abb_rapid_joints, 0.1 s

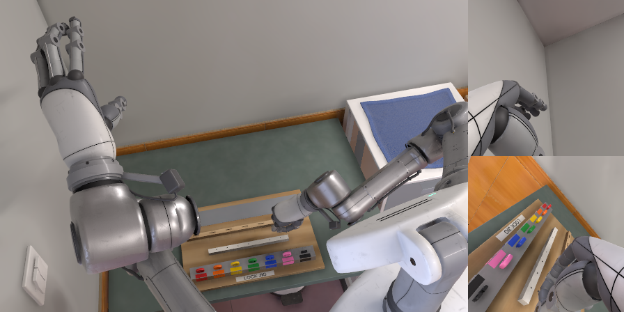R joints 38 68 -83 127 14 -39 37, 484 -205 64, 16 -11 -98, 54 84 -1, 0, tips 19 46 123, 20 56 124, 7 49 68, -12 46 60. L joints 83 10 15 137 17 -102 37, 504 145 853, 76 -62 -17, -35 -18 -92, 104, tips 9 10 133, 25 -112 135, 6 -113 135, -11 -113 131. Torso joints 810. Base. Camera -7 313 1235, 52 -39 -76, -66 -75 -8
T_ROB_R: MoveAbsJ [38.5,67.7,-83.0,127.3,14.0,-38.9,37.1], vmax, fine, tool0;
T_ROB_R: g_MoveTo 0.0;
T_ROB_R: Set_thumb [18.9,46.2,123.0];
T_ROB_R: Set_index [19.6,56.4,123.8];
T_ROB_R: Set_middle [7.2,48.7,68.2];
T_ROB_R: Set_ring [-11.6,46.4,60.3];
T_ROB_L: MoveAbsJ [83.5,9.9,14.6,137.2,17.4,-101.5,37.2], vmax, fine, tool0;
T_ROB_L: g_MoveTo 103.7;
T_ROB_L: Set_thumb [8.8,9.9,133.1];
T_ROB_L: Set_index [24.9,-112.4,134.9];
T_ROB_L: Set_middle [6.5,-112.6,135.3];
T_ROB_L: Set_ring [-11.3,-113.2,131.3];
Set_torso [809.9];
Set_base [0.0,0.0,0.0];

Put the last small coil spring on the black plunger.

T_ROB_R: MoveAbsJ [27.0,61.9,-82.8,130.7,-16.6,-57.1,37.5], vmax, fine, tool0;
T_ROB_R: Set_thumb [21.8,65.8,112.6];
T_ROB_R: Set_index [23.6,38.4,112.4];
T_ROB_R: Set_middle [7.2,48.7,68.5];
T_ROB_R: Set_ring [-11.1,46.4,60.8];
T_ROB_L: MoveAbsJ [83.1,9.8,14.6,137.3,17.3,-101.4,37.1], vmax, fine, tool0;
Set_torso [811.4];
